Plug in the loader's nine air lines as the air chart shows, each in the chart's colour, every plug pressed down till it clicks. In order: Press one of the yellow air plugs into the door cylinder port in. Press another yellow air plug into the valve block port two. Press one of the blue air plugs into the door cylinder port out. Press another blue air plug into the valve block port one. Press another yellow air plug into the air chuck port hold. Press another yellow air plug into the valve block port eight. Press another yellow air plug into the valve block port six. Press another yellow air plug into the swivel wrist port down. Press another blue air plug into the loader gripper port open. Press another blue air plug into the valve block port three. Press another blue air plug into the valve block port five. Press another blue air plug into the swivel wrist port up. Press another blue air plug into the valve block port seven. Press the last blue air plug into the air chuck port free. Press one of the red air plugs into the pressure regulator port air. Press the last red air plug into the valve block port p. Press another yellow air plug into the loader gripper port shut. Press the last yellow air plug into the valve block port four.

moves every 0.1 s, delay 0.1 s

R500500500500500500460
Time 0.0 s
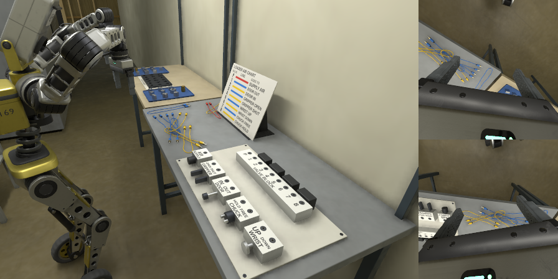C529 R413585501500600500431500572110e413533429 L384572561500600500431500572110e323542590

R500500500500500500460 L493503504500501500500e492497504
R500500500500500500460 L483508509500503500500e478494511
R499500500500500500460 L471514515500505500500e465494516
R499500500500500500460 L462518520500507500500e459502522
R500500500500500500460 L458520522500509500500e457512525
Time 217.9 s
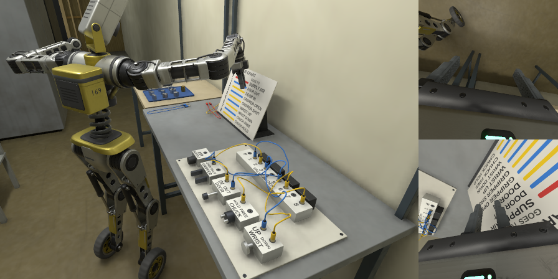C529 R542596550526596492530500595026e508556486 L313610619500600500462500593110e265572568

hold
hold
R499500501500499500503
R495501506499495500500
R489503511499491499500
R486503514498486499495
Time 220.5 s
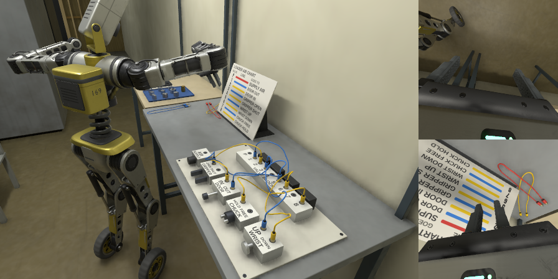C529 R511604583545589511418536544024e507552507 L313610619500600500462500593110e265572568

R486504515494483495500e495494517
R486504514494484495500e495495516
R486504514494484495500
R486504514494483494500
R486505514493483494500
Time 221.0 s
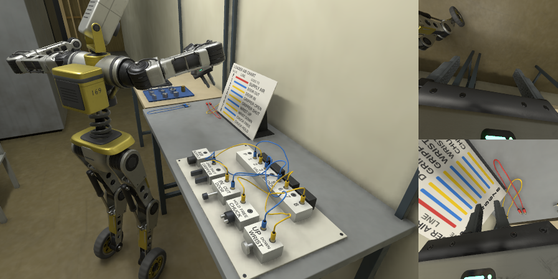C529 R503606591549586516413548512024e504550516 L313610619500600500462500593110e265572568

R486505514493484494500
R487504514493484494500
R487504514493484494500
R486505514493484494500
R486505514493484493500
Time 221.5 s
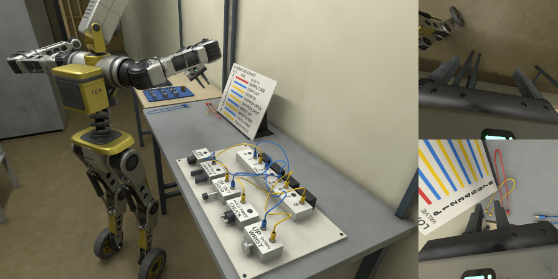C529 R496609599553582521421557478024e501549525 L313610619500600500462500593110e265572568

R486505514492484493500
R486506514492485493500
R487506514492485493500e488496518
R487506514492485493500
R486506514492485493500
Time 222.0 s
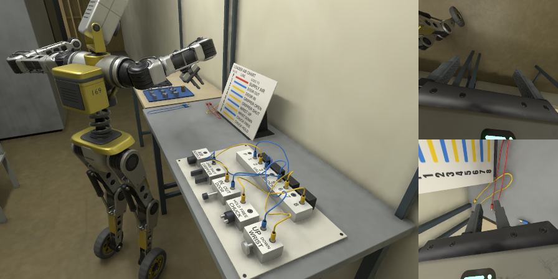C529 R488612606557578525440560447024e495548535 L313610619500600500462500593110e265571568

R486508513492485492500
R487507514492485492500
R487507514492485492500
R487509513491486492500
R487510513491486492500
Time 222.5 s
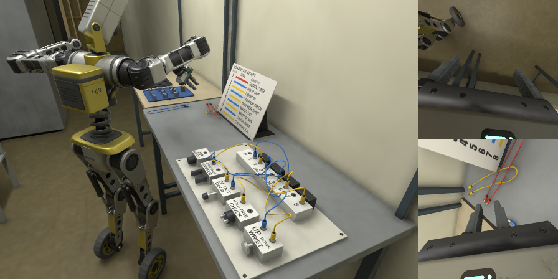C529 R481616614561574530467557425024e488549544 L313610619500600500462500593110e265571568

R487510513491485492500
R488510512491486492500
R489512511491486491500
R489513511491486491500
R490514510491487491500e483503513
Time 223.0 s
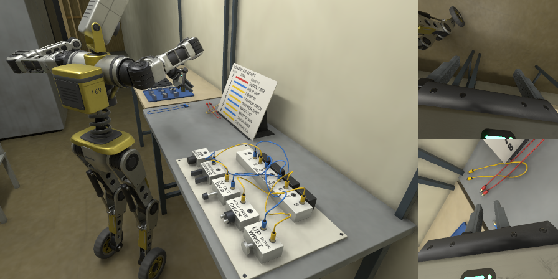C529 R474622621564569534498545411024e480551553 L313610619500600500462500593110e265571568

R490515510491487491500
R491515510491487491500
R491515509490487491500
R491515509490487490500e487514510
R491516509491487490500e489519509
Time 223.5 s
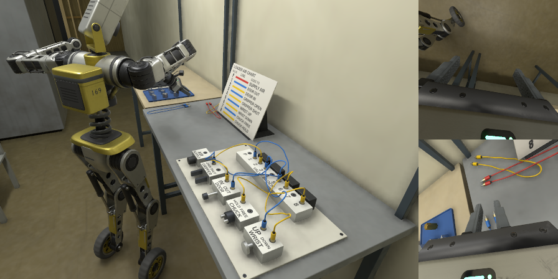C529 R469630626566565538528526407024e471555559 L313610619500600500462500593110e265571568

R492517508491488490500e493523506
R494516506491490491500e495523504
R495516504493491493500e494517504
R497517503495494495500
R499516501498497497500
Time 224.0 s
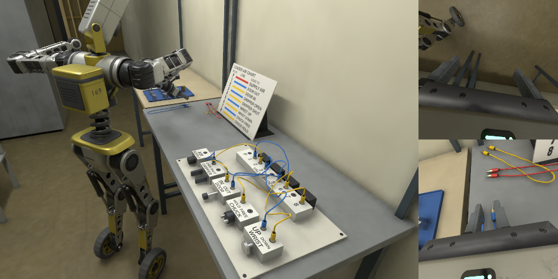C529 R465639630569560541549503413024e467566563 L313610619500600500462500593110e265572568

R500510500e501510499
R500503500
hold
hold
R502510498499504500500
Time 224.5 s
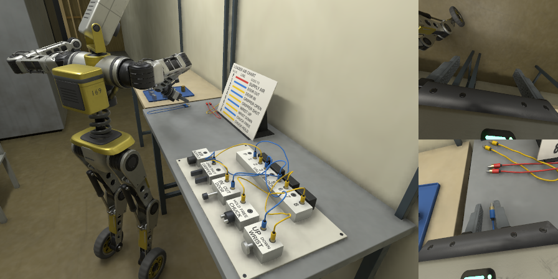C529 R465643631569558542552500414024e466570563 L313610619500600500462500593110e265572568

R504519496499508500500
R503518497
R501512499
R500507500e501509498
Re502505498
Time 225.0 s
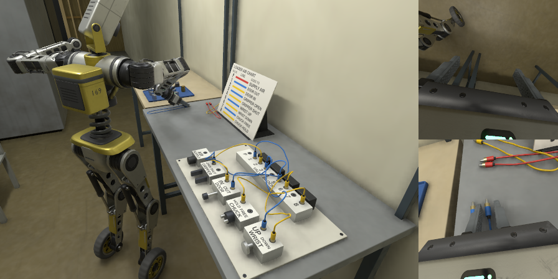C529 R466651629572559537546500411024e463577564 L313610619500600500462500593110e265572568

hold
hold
R500502500
R500505500500501500476
hold
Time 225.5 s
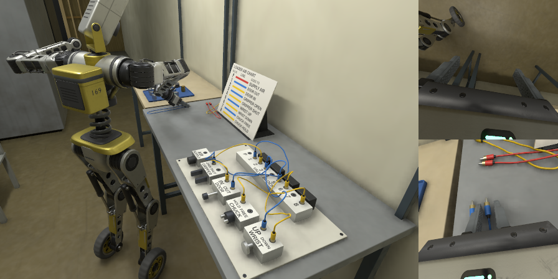C529 R466652629572559537545500411024e463578563 L313610619500600500462500593110e265571568

R500502499500500500500
hold
R501501499
R501494499
R500484499
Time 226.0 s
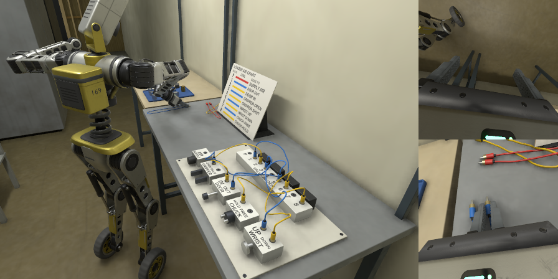C529 R466652630572558537545500411011e463578563 L313610619500600500462500593110e265571568

R497469499
R494462497
R496475498
R499492499
hold
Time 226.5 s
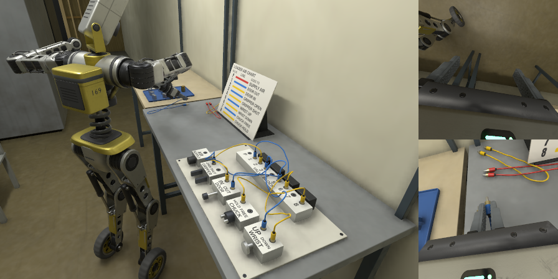C529 R464638629572559537545500411011e467569563 L313610619500600500462500593110e265571568

hold
R500488500
R499475500
R500463500e505475497
R500458500e504471496
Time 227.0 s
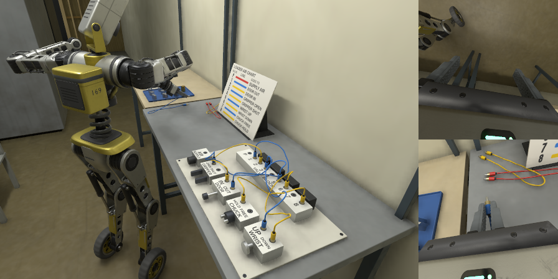C529 R464633629572559537545500411011e468566562 L313610619500600500462500593110e265571568

R500460500
R500466500
R500474501
R500482500
R501491500
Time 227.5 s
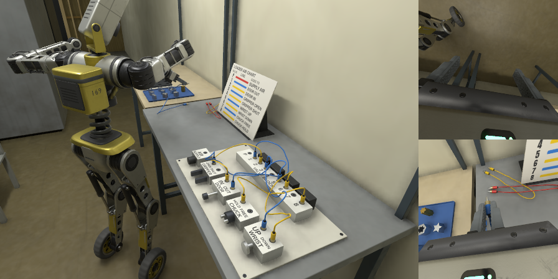C529 R464613629572559537545500411011e470553559 L313610619500600500462500593110e265572568

R501497500
hold
hold
hold
B499500506
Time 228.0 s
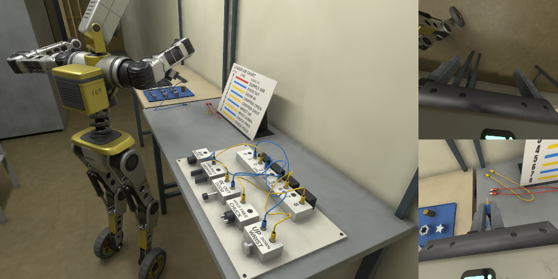C529 R464611628572559536545500411011e470552559 L313610619500600500462500593110e265572568

B499500515
R499500500 B498500526
L499500500 B497500536
R499500501 B496500545
L499500499 B495500553
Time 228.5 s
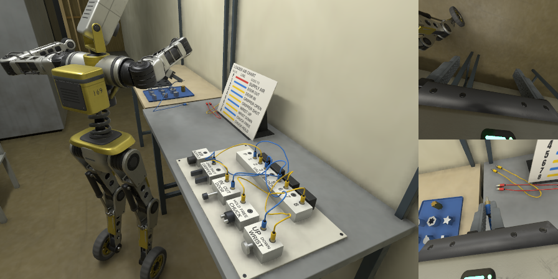C529 R453611635569559543553500415011e464552568 L303610612500600500454500589110e259572554

R499500500 B495500561
L499500499 B494499567
R499500500 B494499572
B494500575
B494500578
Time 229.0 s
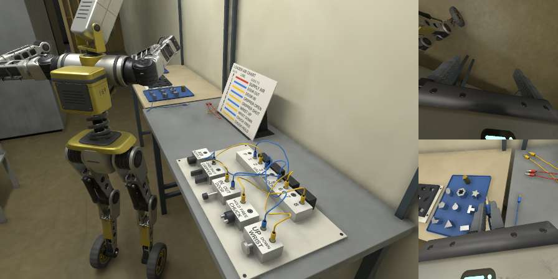C529 R418611646556559559572500431011e444553585 L279610586500600500433500574110e250572518

R499500500 B493499578
B493499577
R501499499500499501500 B493500575
R500500500 B494500572
B495500566
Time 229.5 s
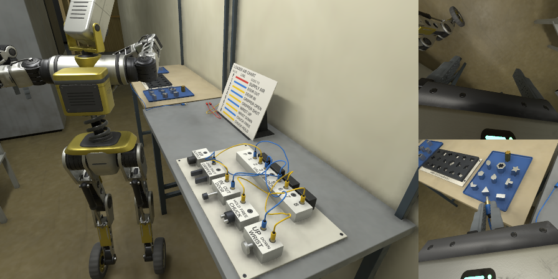C529 R379611648538559571588500453011e424552595 L261610554500600500416500554110e251572484

B495499560
R501500501 B495499552
B496500544
R501500500 L500500501 B497500534
B498500524
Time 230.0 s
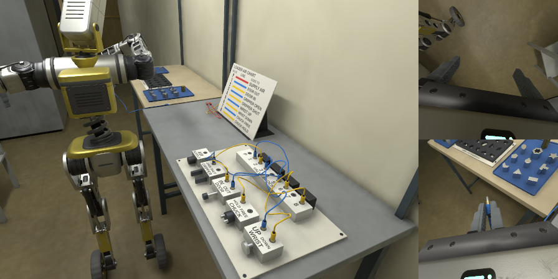C529 R348611642521559578596500474011e404552600 L254610524500600500406500535110e259572454

R502500501 B499500514
R502500501500501500500 L501500501 B500500504
B501500496
B501500489
B501500483
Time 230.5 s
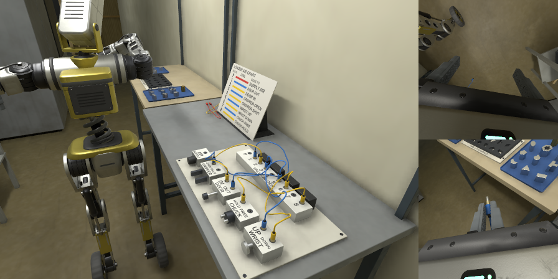C529 R343611641518559579597500477011e400552601 L253610519500600500405500531110e261572449

B502500477
R501500500 L500500501 B502500472
B503500466
B503500461
B504500455
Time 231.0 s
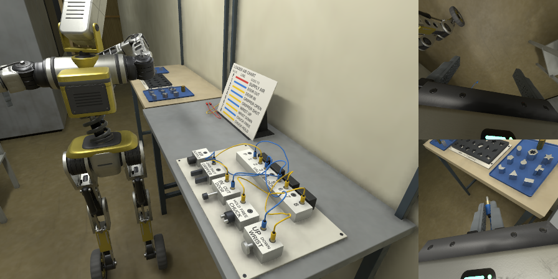C529 R356611645526559576595500468011e409552600 L255611532500600500408500539110e256572462

B504500450
R501500500 B505500445
L501499501 B505500441
B506500437
B506499433
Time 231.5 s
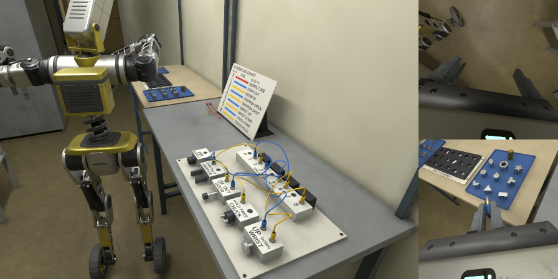C529 R385611649540559570587500450011e428552594 L263610558500600500418500557110e250572489

B506499429
B506499426
L500500500 B506500424
R500500500 B507500421
B507500419
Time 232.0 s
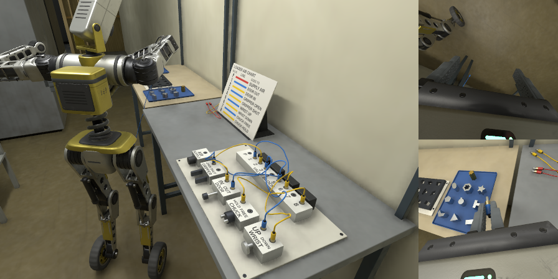C529 R424611645558559556570500428011e451552581 L282610591500600500436500577110e252571528

R501500500 B507499418
B507499417
B507499416
B507500415
B507500416
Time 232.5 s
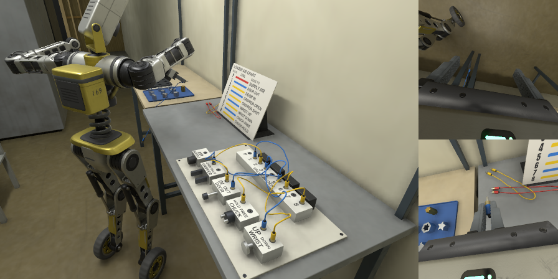C529 R466611627572559535544500410011e472552558 L315610621500600500464500593110e266571571

B507500417
B507499418
B507499419
B507499421
B507500424
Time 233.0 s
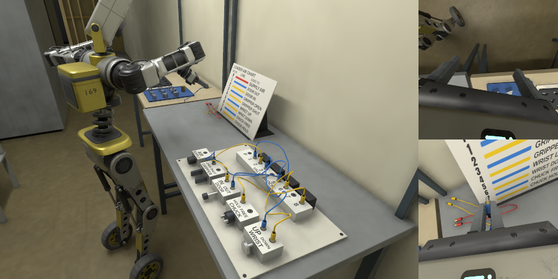C529 R501611597580559511513500401011e484552529 L355610639500600500495500600110e293571606

B506500427
B506500430
B506500434
R500500500 B505500438
B505499442
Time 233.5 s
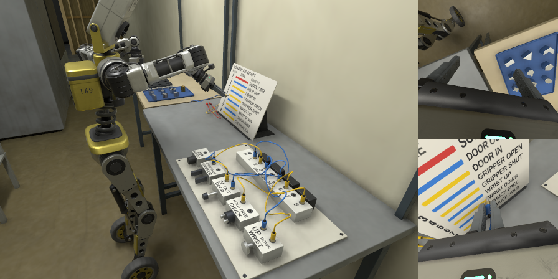C529 R522611563580559489486500401011e487552503 L393610643500600500522500597110e325571629

B505499446
R500500500 B504500451
R502499497499501499500 L499500500 B504500456
R505496492 B503500461
B503500467
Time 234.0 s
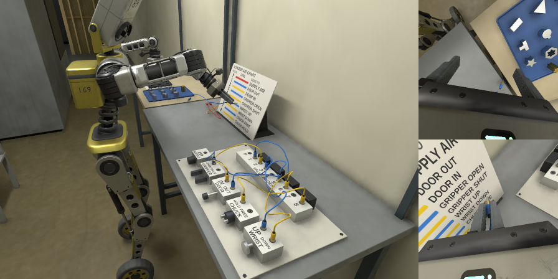C529 R531611534576559472465500406011e484552481 L423611640500600500543500591110e354572641

R500500501 B502500473
B502500479
B501500485
R500500501 L499500500 B501500491
hold
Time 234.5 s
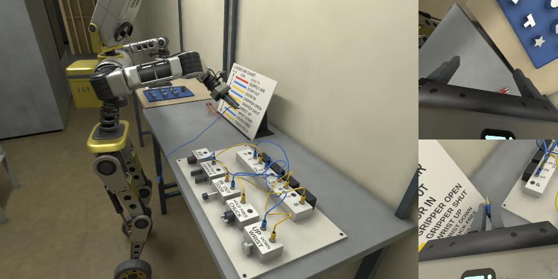C529 R533611522573559465457500410011e483552475 L434610636500600500550500587110e364572643

hold
hold
R500500499
hold
hold
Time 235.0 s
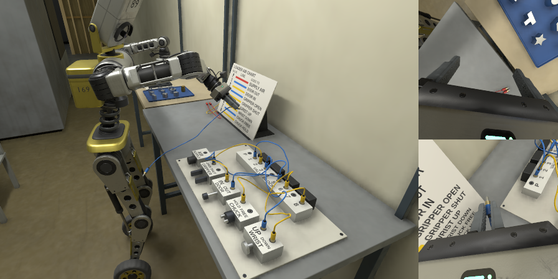C529 R534611522573559465457500410011e482553475 L434610636500600500550500586110e364572643

hold
hold
hold
hold
hold
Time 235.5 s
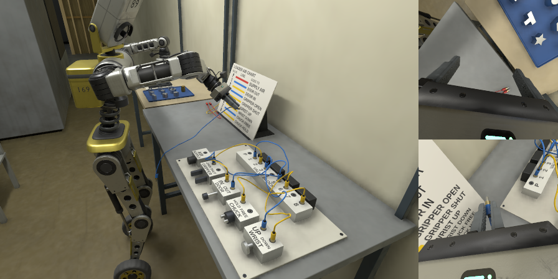C529 R534611522573559465457500410011e482553475 L434611636500600500550500586110e364572643

hold
hold
hold
hold
hold
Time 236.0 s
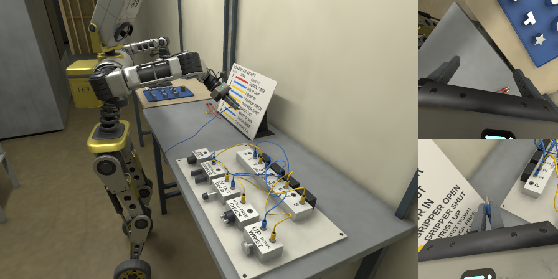C529 R534611522573559465457500410011e482553475 L434611636500600500550500586110e364572643

hold
hold
hold
hold
hold
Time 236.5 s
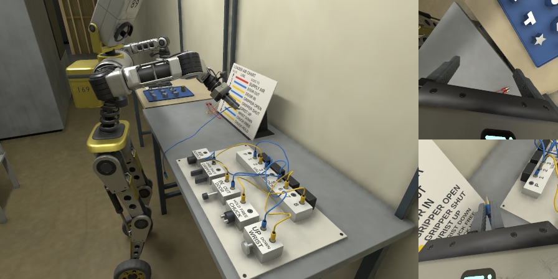C529 R534611522573559465457500410011e482553475 L434611636500600500550500586110e364572643

hold
hold
hold
hold
hold
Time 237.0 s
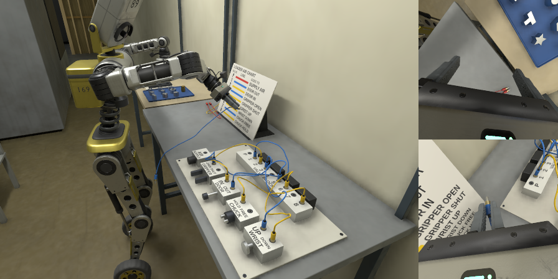C529 R534611522573559465457500410011e482553475 L434611636500600500550500586110e364572643

hold
hold
hold
hold
hold
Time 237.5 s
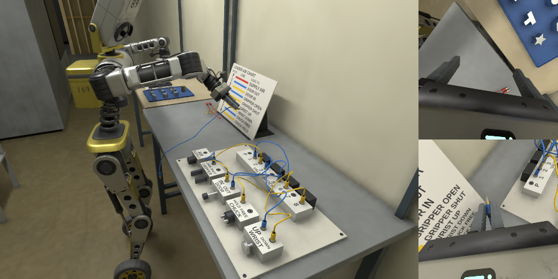C529 R534611522573559465457500410011e482553475 L434611636500600500550500586110e364572643

hold
hold
hold
hold
hold
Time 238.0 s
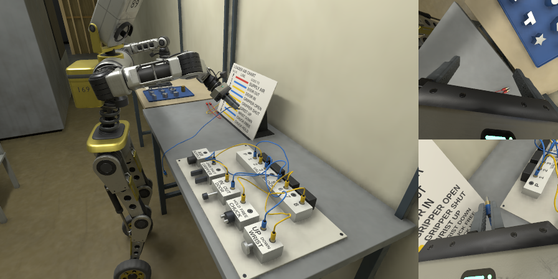C529 R534611522573559465457500410011e482553475 L434611636500600500550500586110e364572643

hold
hold
hold
hold
hold
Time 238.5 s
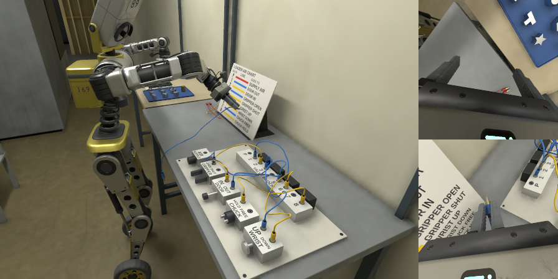C529 R534611522573559465457500410011e482553475 L434611636500600500550500586110e364572643

hold
hold
hold
hold
hold
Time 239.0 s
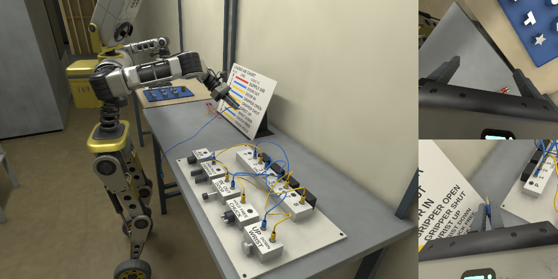C529 R534611522573559465457500410011e482553475 L434611636500600500550500586110e364572643

hold
hold
hold
hold
hold
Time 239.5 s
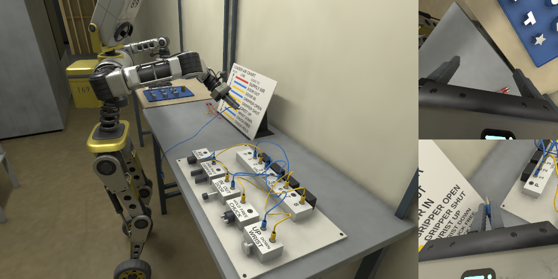C529 R534611522573559465457500410011e482553475 L434611636500600500550500586110e364572643

hold
hold
hold
R493489502503500498500
R486477505506500496500
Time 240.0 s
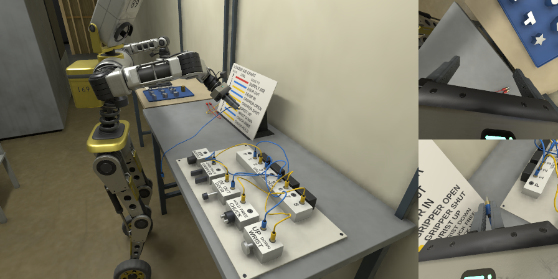C529 R534611522573559465457500410011e482553475 L434611636500600500550500586110e364572643

R480466506510499495500
R478459507513499494500
R478455507514500493500
R479454506514500493500
R481452506514499494500e491477486
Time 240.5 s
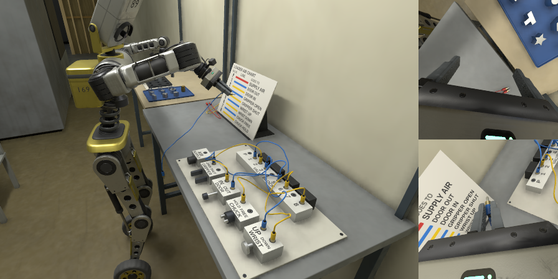C529 R522590526580556479459525412011e480541466 L434611636500600500550500586110e364572643

R483452506515499494500e490477486
R485451505515499494500
R487450504515499495500
R490450503515499496500
R493449502515499496500
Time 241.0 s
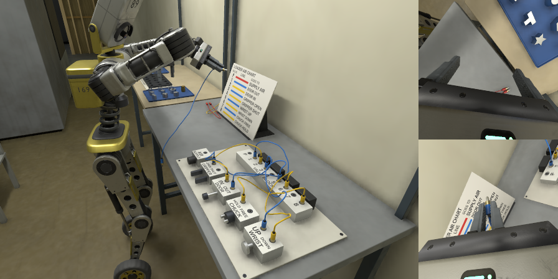C529 R514566528586551495465551421011e476532460 L434610636500600500550500586110e364572643

R495449502515498496500
R497450501515498496500
R498455501514498497500e492490488
R498462501512498498500e492491491
R498472501508499499500e495494494
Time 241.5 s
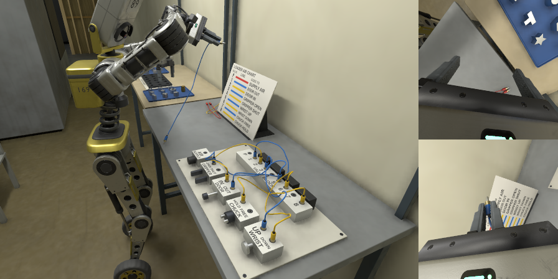C529 R511538529589545511471573438011e471526452 L434610636500600500550500586110e364572643

R499480501505499499500e497496497
R500489500
R500497500
hold
hold
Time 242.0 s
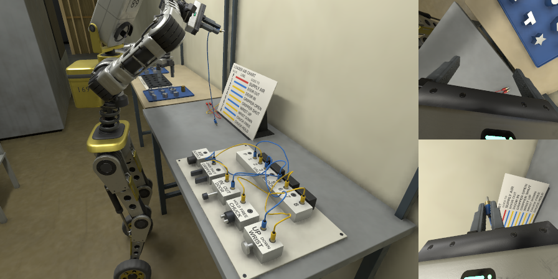C529 R511529529589542516473578444011e469524451 L434611636500600500550500586110e364572643

hold
hold
hold
R500500500501500500500
hold
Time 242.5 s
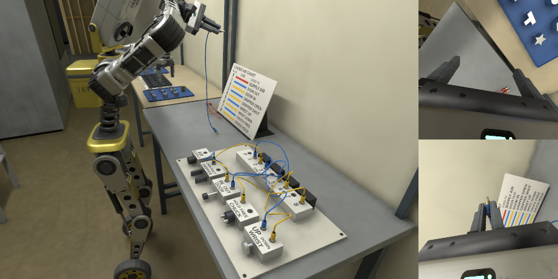C529 R511529529589542516473578444011e469524451 L434611636500600500550500586110e364572643

R500500500500500500500
hold
hold
hold
hold
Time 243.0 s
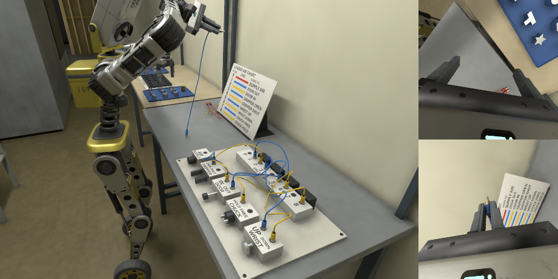C529 R511529529589542516473578444011e469524451 L434611636500600500550500586110e364572643

hold
hold
hold
hold
hold
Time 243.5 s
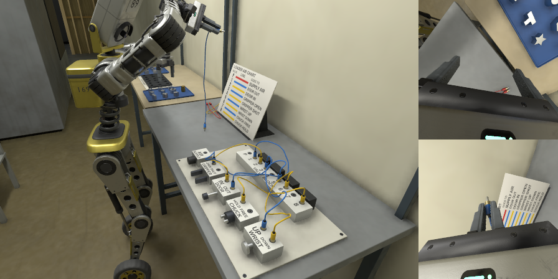C529 R511529529589542516473579444011e469524451 L434611636500600500550500586110e364572643

hold
hold
hold
hold
hold
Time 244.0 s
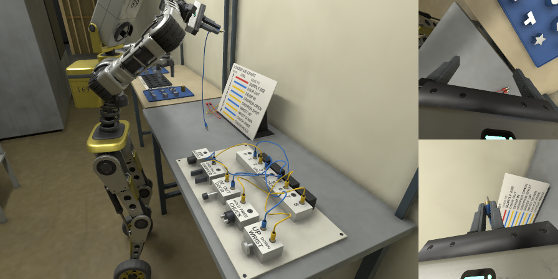C529 R511529529589542516473579444011e469524451 L434611636500600500550500586110e364572643

hold
hold
hold
hold
hold
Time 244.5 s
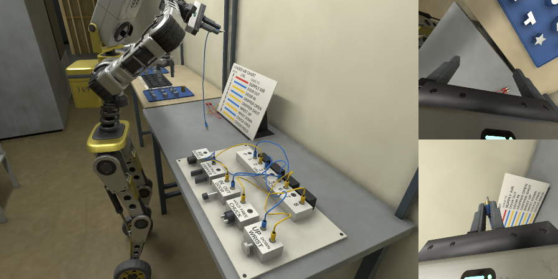C529 R511529529589542516473579444011e469524451 L434611636500600500550500586110e364572643

hold
R488505503503501501500
R476512506506503503500
R472525507509506505500
R476538506512508506500
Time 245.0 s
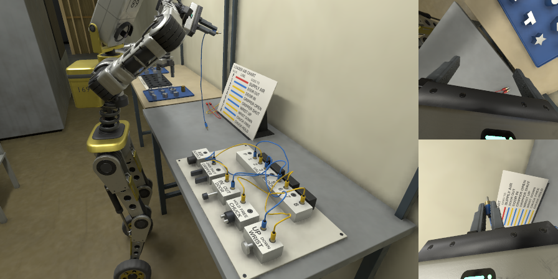C529 R505532530589543517470580448011e469523452 L434610636500600500550500586110e364572643

R487547501514508506500
R498551495514508507500e513521497
R504552490513508507500
R506551488513509507500
R508550485513509507500
